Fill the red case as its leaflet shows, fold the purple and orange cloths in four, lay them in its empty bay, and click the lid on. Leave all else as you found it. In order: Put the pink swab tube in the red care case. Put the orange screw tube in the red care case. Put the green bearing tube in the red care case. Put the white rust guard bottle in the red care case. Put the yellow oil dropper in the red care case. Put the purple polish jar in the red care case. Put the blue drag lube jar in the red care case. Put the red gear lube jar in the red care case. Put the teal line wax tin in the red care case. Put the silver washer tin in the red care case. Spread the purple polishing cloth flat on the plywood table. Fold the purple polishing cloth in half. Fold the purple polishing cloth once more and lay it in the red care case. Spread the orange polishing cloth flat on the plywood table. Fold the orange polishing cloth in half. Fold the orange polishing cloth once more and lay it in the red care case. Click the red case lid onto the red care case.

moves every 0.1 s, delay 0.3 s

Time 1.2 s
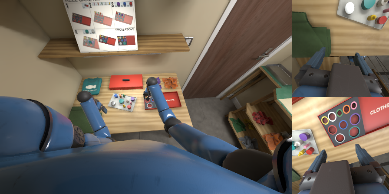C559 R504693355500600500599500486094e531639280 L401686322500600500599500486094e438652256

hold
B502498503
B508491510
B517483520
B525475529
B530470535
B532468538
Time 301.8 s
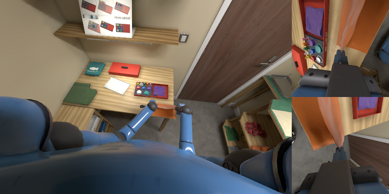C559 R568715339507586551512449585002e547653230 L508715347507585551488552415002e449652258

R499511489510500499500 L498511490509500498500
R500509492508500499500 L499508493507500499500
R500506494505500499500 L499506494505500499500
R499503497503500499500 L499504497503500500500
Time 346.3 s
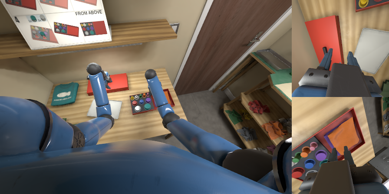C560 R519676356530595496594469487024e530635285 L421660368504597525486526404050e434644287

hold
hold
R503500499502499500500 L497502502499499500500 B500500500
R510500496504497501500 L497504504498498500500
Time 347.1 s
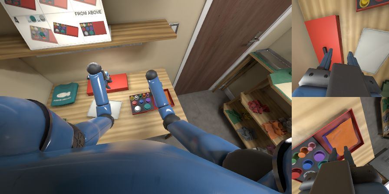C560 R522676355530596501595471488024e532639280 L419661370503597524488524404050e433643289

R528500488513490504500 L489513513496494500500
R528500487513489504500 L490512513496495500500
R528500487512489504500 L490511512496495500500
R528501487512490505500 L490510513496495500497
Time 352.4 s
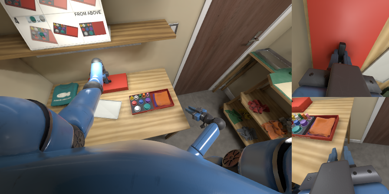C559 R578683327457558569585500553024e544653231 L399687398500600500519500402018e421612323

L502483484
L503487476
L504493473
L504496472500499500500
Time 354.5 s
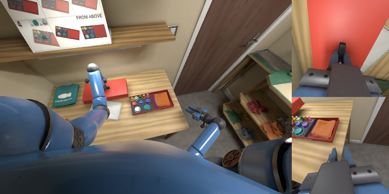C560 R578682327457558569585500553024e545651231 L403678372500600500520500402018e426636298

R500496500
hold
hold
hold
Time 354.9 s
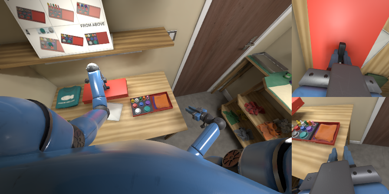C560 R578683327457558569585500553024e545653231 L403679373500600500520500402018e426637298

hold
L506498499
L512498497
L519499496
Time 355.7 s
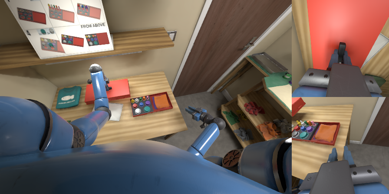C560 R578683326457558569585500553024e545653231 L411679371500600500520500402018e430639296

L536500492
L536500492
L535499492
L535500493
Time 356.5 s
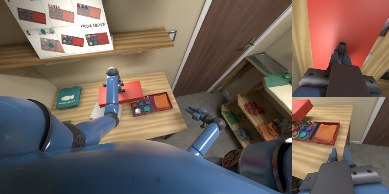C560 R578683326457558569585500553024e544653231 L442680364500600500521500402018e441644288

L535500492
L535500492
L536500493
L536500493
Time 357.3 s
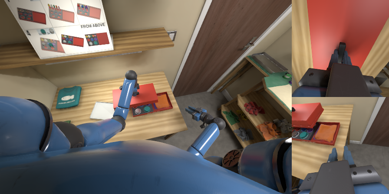C560 R578683326457558569585500553024e544653231 L473681358500600500522500402018e451645284

L535500492
L535500493
L535500493500500499500
L531500493
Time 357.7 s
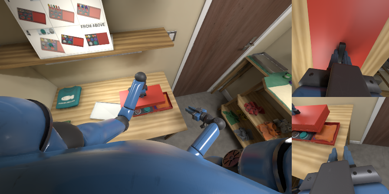C560 R578683326457558569585500553024e544653231 L488682355500600500522500402018e457644284

L526500494
L519499496
L512499498
L506499498
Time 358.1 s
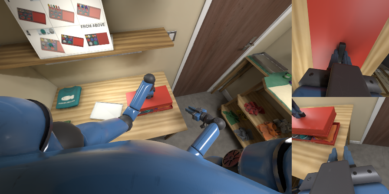C560 R577683326457558569585500553024e544653231 L502682352500600500522500403018e462643285

hold
hold
hold
L499501500
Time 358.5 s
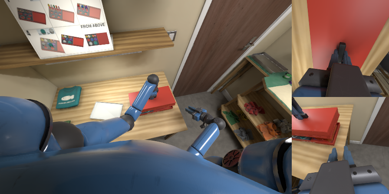C560 R578683326457558569585500553024e544653231 L506682351500600500522500402018e464642285

L499504500
L500507499
L500510499
L500513499
L499514499
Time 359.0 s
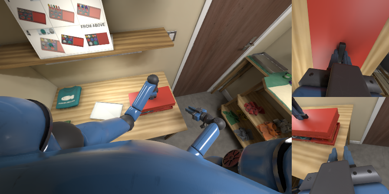C560 R578683326457558569585500553024e544653231 L505684351500600500522500402018e463643285

L499513499
L500510499
L500507499
L500504499
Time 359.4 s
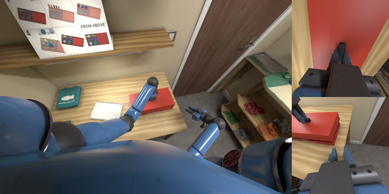C560 R578683326457558569585500553024e544653231 L505690351500600500522500402018e463643284

L500501499
hold
hold
L500500500
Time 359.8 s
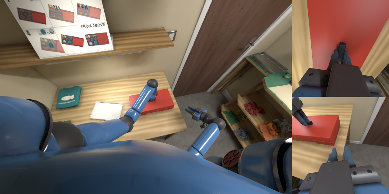C560 R578683326457558569585500553024e544653231 L505693350500600500522500402018e462644283

L500501500
L500501500
L500502500
L500504500
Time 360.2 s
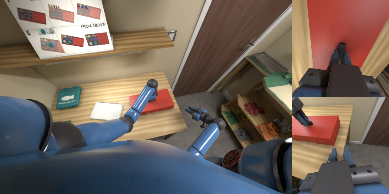C560 R578683326457558569585500553024e544653231 L505694350500600500522500402018e462644283

L500504499
L500504499
L500504500
L500504500
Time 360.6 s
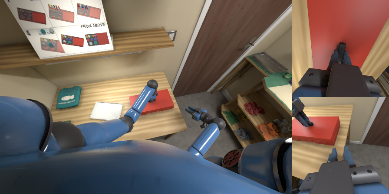C560 R578683326457558569585500553024e544653231 L505695350500600500522500402018e462644283

L499506500
L499507500
hold
hold
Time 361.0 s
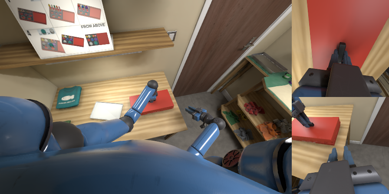C559 R578683327457558570585500553024e544653232 L505696351500600500522500402018e463643284

L499508500
hold
L499509500500500500500
L499511500
L499512499
L499513499
L499514500
L499515500
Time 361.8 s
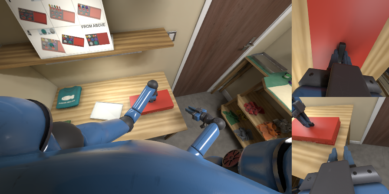C559 R578683327457558570585500553024e545653232 L506696352500600500522500402018e463643285

L499515500
hold
hold
hold
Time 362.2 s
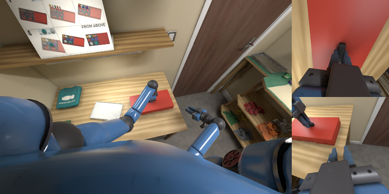C559 R578683327457558570585500553024e545653232 L506696352500600500522500402018e463643285

L499513500
L499512500
L499510500
L499507500
L499504500
L499502500
L499499500
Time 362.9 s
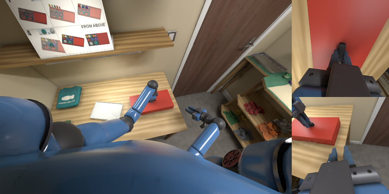C559 R578683327457558570585500553024e545653232 L505696351500600500522500402018e463644284

L499497500
L500496500
L500495500
L500494500
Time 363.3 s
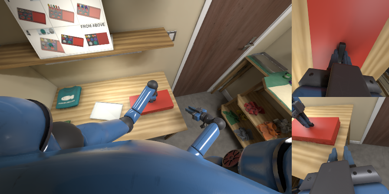C560 R577683326457558569585500553024e544653231 L505696350500600500522500402018e462644283

hold
hold
hold
L499497499
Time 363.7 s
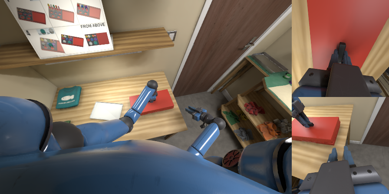C560 R578683326457558569585500553024e545653231 L505695350501600500522500402018e462644283

L499498499
L499499499
L500499499
L500499499
L500499500
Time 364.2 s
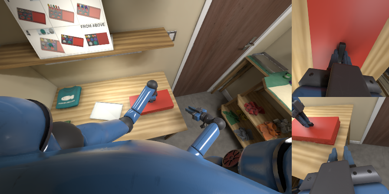C560 R578683326457558569585500553024e544653231 L505696350501600500522500402018e462644283

hold
hold
L500499500500500500532
hold
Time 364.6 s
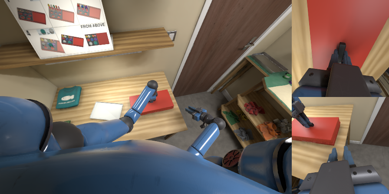C560 R578683326457558569585500553024e544653231 L505696350500600500522500402018e462644283

hold
hold
hold
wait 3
L499494499
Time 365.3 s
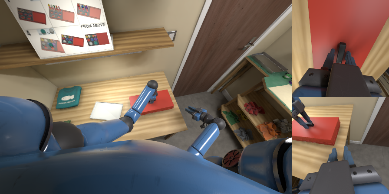C559 R578683327457558569585500553024e544653231 L505696351500600500522500402050e462644283

L500488499500500500507
L500481499
R500499500500500500509 L499476499500500500515
L492473497501500500500
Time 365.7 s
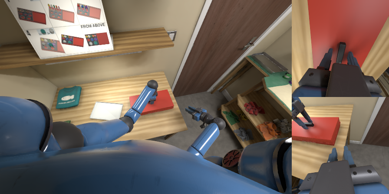C560 R578683326457558569585500553024e544653231 L505694350500600500522500402050e462644283

R500500500500500500524 L483475494503501501509
L473482490505502501500
R500499500500500500540 L467489487505503501507
L466493486505503501500
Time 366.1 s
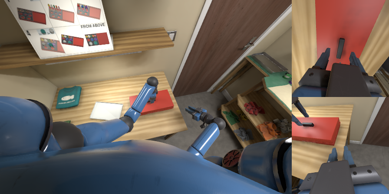C560 R577683327457558569585500553024e544653231 L503684349500600502522502402071e461644282

R500500499500500500530 L465493487506503502507
L465494487506503502500
R500500500500500500511 L466494486506503501505
L466495486505503501500
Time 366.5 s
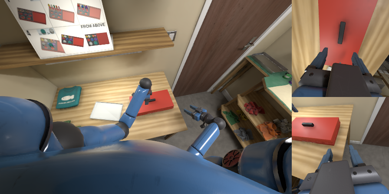C559 R578683327457558569585500553070e545653231 L489679344499599510517510402086e453649271

R500499500500500500505 L465496487505502501500
L464497488504502501500
L465498488504502501503
R500500500 L465499488504502501500
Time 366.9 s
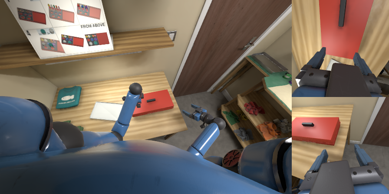C559 R578683327457558569585500553093e545653231 L474676338498598519513519403091e445652259

L465500488503502501500
L464500488503502501500
L464501488503502501500
L464501487503501501500
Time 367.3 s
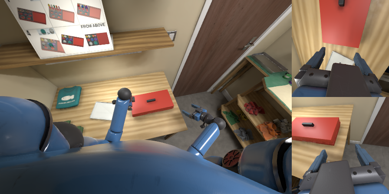C560 R578683327457558569585500553093e545653231 L458675333498597525510525404094e441653247

L465501488503501501500
L465501489503502501500
L466501489503502501500
L470500490503501500500
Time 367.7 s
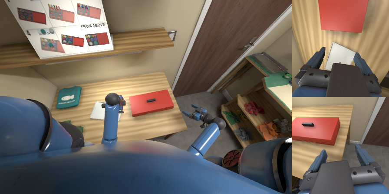C559 R578683327457558569585500553093e545653231 L442676328498596529507529405094e441652237

L476500491502501500500
L482500494501501501500
L488500496
L494500498
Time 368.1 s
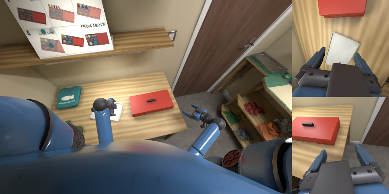C559 R578683327457558569585500553093e545653231 L428676323499594533505533406094e446651232

hold
hold
L500500500
hold
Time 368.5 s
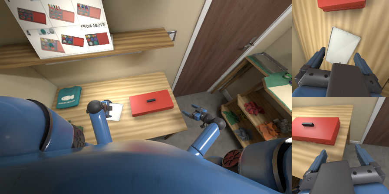C559 R578683327457558569585500553093e545653231 L424676322499594534503534406094e447651231

hold
hold
hold
hold
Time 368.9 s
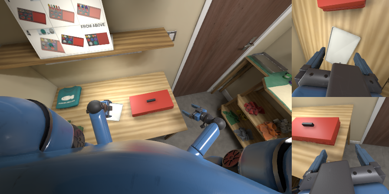C559 R578683327457558569585500553093e545653231 L424676322499594534503534406094e447651231

hold
hold
hold
hold
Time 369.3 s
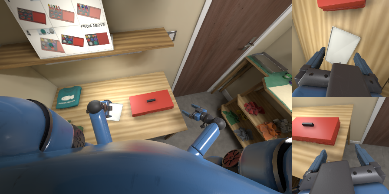C559 R578683327457558569585500553093e545653231 L424676322499594534503534406094e447651231

done
